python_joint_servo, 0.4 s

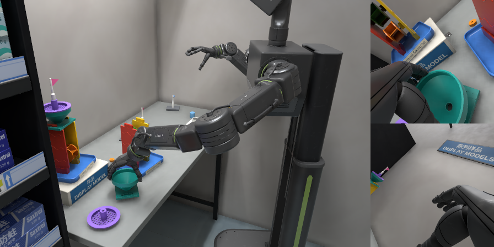R joints -34 35 66 136 109 -52 -32, 352 -372 357, 69 32 -65, 59 27 76, 81, tips 13 -10 103, 18 89 104, 3 90 105, -11 90 102, -24 88 86. L joints 73 51 -99 93 46 -40 51, 576 221 66, 0 0 -100, -97 23 0, 81, tips 14 15 101, 18 -93 102, 3 -93 104, -11 -88 102, -24 -86 87. Torso joints 765. Base. Camera 325 1114 675, 4 -91 -40, -100 -5 1
right.servo_j([-0.596, 0.618, 1.149, 2.372, 1.898, -0.902, -0.559])
right.gripper.move(0.081)
right.move_thumb(0.013, -0.010, 0.103)
right.move_index(0.018, 0.089, 0.104)
right.move_middle(0.003, 0.090, 0.105)
right.move_ring(-0.011, 0.090, 0.102)
right.move_little(-0.024, 0.088, 0.086)
left.servo_j([1.266, 0.884, -1.728, 1.627, 0.808, -0.698, 0.899])
left.gripper.move(0.081)
left.move_thumb(0.014, 0.015, 0.101)
left.move_index(0.018, -0.093, 0.102)
left.move_middle(0.003, -0.093, 0.104)
left.move_ring(-0.011, -0.088, 0.102)
left.move_little(-0.024, -0.086, 0.087)
torso.move(0.765)
base.move(0.000, 0.000, 0.000)

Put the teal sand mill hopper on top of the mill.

left.servo_j([1.281, 0.891, -1.723, 1.642, 0.824, -0.714, 0.889])
left.gripper.move(0.080)
left.move_thumb(0.012, 0.005, 0.103)
left.move_index(0.018, -0.083, 0.105)
left.move_middle(0.003, -0.086, 0.105)
left.move_ring(-0.011, -0.084, 0.103)
left.move_little(-0.024, -0.086, 0.086)
base.move(0.000, 0.000, 0.001)
